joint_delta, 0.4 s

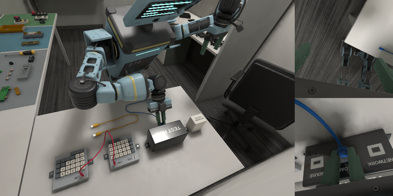R joints 127 37 -98 122 -126 90 102, 539 -156 57, 56 -15 -82, 27 96 1, 14. L joints 157 45 -83 104 122 -111 67, 429 216 311, 0 0 -100, 0 -100 0, 110. Torso joints 297. Base. Camera 776 -466 628, -53 44 -73, 58 81 8

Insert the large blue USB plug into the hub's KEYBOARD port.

R500500499494493498496486 B500500500
